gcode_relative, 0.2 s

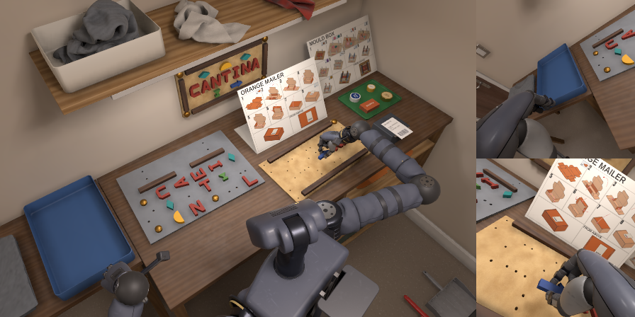R 290 -594 81, 2 17 -99, 98 -19 -1, 2, tips 15 35 124, 17 58 125, 6 45 63, -10 43 56, -22 42 51. L 360 300 253, 0 0 -100, -100 0 0, 96, tips 15 12 123, 21 -106 124, 4 -106 125, -13 -107 122, -28 -104 102. Base. Camera -139 368 1246, 45 -46 -76, -74 -67 -3

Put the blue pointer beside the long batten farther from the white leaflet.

T1 G91 G1 X-24.4 Y-37.0 Z-7.8 A0.0 B0.0 C0.0 S0.0
T1 M100 (thumb) 1.2 0.6 0.6
